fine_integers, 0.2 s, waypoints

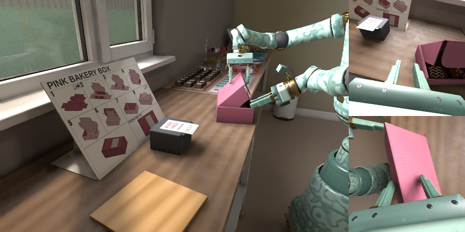R 545 -71 148, -5 42 -91, 100 0 -5, 62. L 494 133 114, 86 -7 -51, -13 -99 -8, 30. Base. Camera 617 1012 425, 19 -90 -39, -98 -20 0
54486,-7065,14766,-19685,-19509,-3821,6238,49423,13275,11445,-27176,2336,-15509,3035,0,0,0

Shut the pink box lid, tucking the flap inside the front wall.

53662,-7032,13766,-19852,-20161,-4952,6199,49970,13592,11445,-28058,6010,-13008,3535,-2,5,3
